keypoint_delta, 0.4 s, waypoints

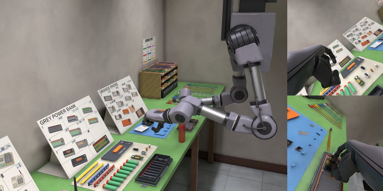R 285 738 1830, 0 100 0, 54 0 84, 0, tips 15 35 108, 21 54 110, 5 44 63, -12 42 56, -28 40 51. L 15 555 1285, -39 87 31, 68 50 -54, 10, tips 16 -29 108, 22 -64 110, 5 -43 74, -11 -40 66, -27 -37 59. Base. Camera 758, -1 30 96, 100 2 0

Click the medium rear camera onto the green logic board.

R501508502500499501500499501t501507497i500495497m500500500r500500500l500500500 L500500501504502497497498502t500502500i500500500m500500500r500500500l500499500 B500500501
